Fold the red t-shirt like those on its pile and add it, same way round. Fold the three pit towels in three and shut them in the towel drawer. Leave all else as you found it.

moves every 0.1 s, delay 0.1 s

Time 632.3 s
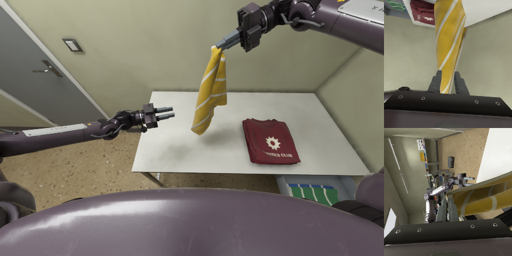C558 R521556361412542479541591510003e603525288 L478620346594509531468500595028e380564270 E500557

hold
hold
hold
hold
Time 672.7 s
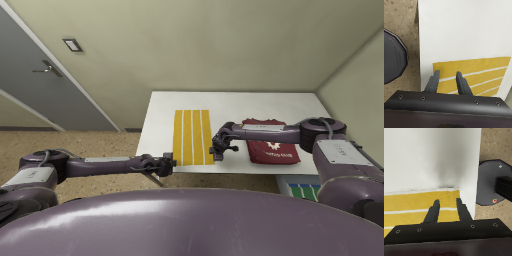C558 R536695319500600506502506400037e593583292 L469694311500590544499456590037e396595270 E500557

hold
hold
R499497508499500500500 L501498512496500500500
R499494517498500500500 L503495525491500500500
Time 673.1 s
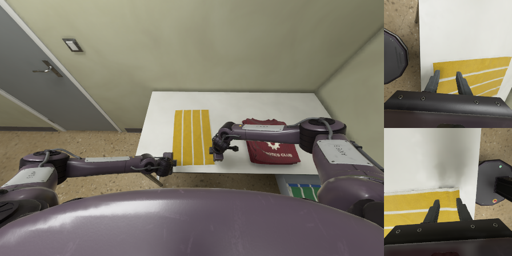C558 R536695319500600505502505400037e592583293 L469694312500590543499457590037e396596270 E500557

R499493521498500500500 L502494530488499500500
R500493521498500500500 L502495529488499500500
R499494521498500500500 L502495528488500500500e524502521
R499495522 L502495528488500500500
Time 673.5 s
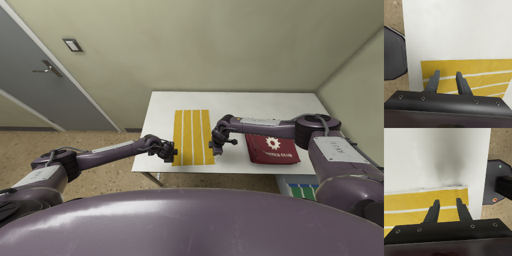C558 R535692328500600502502502400037e588581296 L469692325500596527498473596037e405599275 E500557

R499497525499500500500 L502496528488500500500
R500499528 L502499528488500501500
R500499530499500500500 L501500529488500501500
R499499528 L502499526489500500500
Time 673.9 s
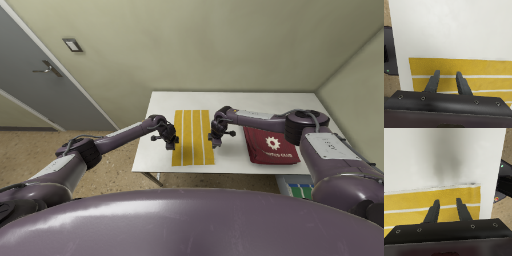C558 R535692340500600500502500400037e579581299 L470692338500600508498492600037e419598287 E500557

R499499517 L501498515494500500500
hold
L499499498500500500500
L499499497
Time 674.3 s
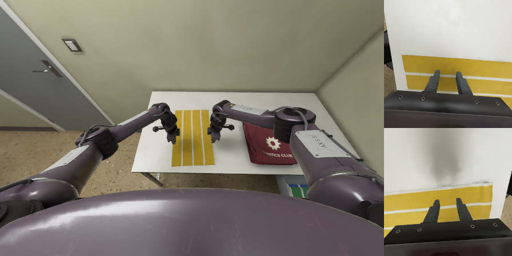C558 R534692346500600499502499400037e576581299 L470692343500600500498500600037e425596289 E500557

hold
hold
R500504499e495504502 L500504500e503504502
R500512499e496511502 L500512499e503512502
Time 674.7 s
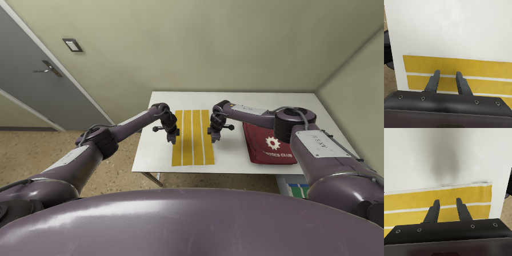C558 R534692347500600500502500400037e576582300 L470692344500600500498500600037e425596290 E500557

R500519498e496520501 L500519498e504519502
R500524498e494524500 L500524499e505521501
R500523499e494524500 L500524499e505521501
R500522499e495523500 L500522498e504521501
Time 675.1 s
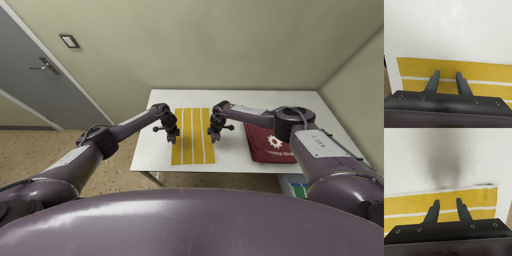C558 R534693346500600500502500400037e575583300 L470693344500600500498500600037e426597290 E500557

R500519499e496521501 L500519498e503520501
R500515498e498519501 L500515499e502518502
R501508499e500513501 L500508499e501514502
Le502506502
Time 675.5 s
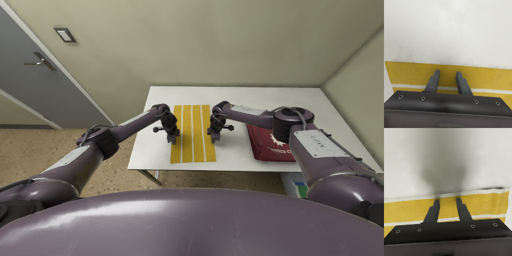C558 R534692346500600500502500400037e576582300 L470692344500600500498500600037e425597290 E500557

hold
R500500498
hold
hold
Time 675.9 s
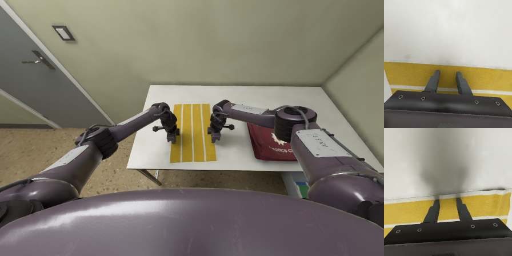C558 R534692347500600500502500400037e576581300 L470691344500600500498500600037e425596290 E500557

L500501499
R500501498 L500502499
R500503498 L500503498
R500503499 L500503498
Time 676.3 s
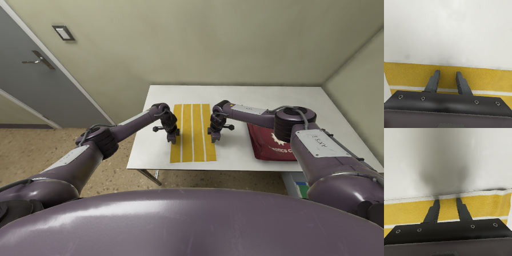C558 R534692346500600500502500400037e575581300 L470692344500600500498500600037e425596290 E500557

R500502499 L500503499
L500504499
R500502499500500500490 L500504499500500500490
L500503499
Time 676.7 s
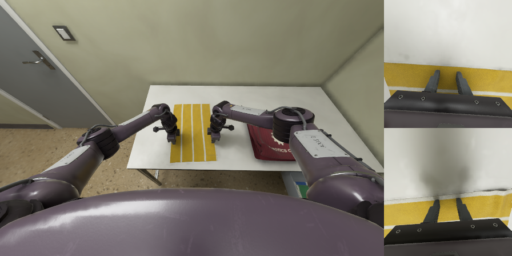C558 R534693347500600500502500400037e575582301 L470693345500600500498500600037e426596291 E500557

hold
hold
hold
hold
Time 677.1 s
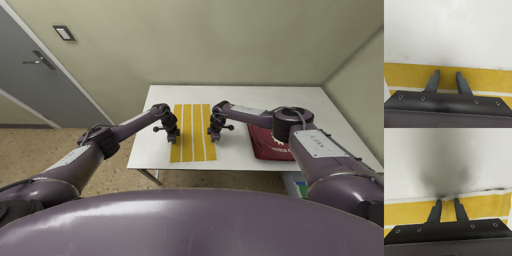C558 R534693347500600500502500400028e575582301 L470693345500600500498500600037e426596291 E500557

R500501499
hold
hold
R500502498
R500502498500500500490 L499504498500500500490
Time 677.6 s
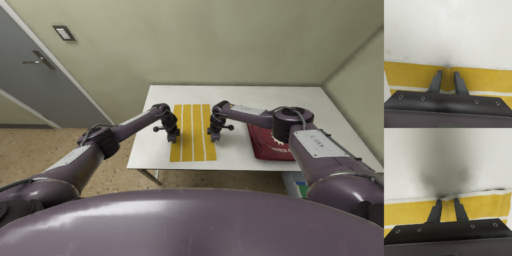C558 R534693347500600500502500400028e575582301 L470693345500600500498500600027e426596291 E500557

L499504498500500500490
R500501499
hold
R500502499
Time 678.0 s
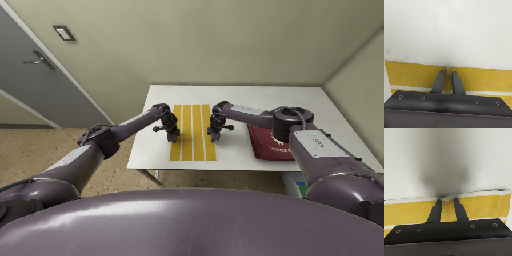C558 R534693347500600500502500400028e575582301 L470693345500600500498500600017e426596291 E500557

hold
R501501498500500500492 L499503498500500500493
hold
L499504498
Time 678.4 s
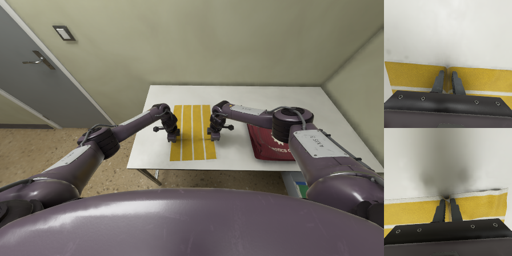C558 R534693347500600500502500400011e575582301 L471693345500600500498500600017e426596291 E500557

L499504498500500500504
hold
R501502499
hold
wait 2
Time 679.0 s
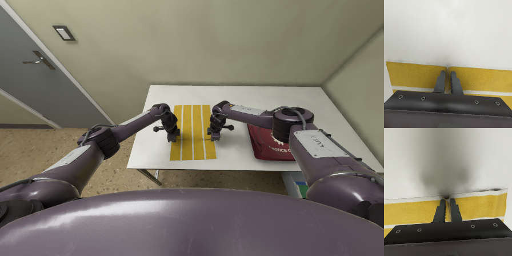C558 R534693347500600500502500400010e575582301 L471693345500600501499499600011e426596291 E500557

hold
R501502499500500500495 L499503497500500500494
R501502499500500500495 L499503497500500500494
R501502499500500500495 L499504498499500500494
L499504498499500500495
hold
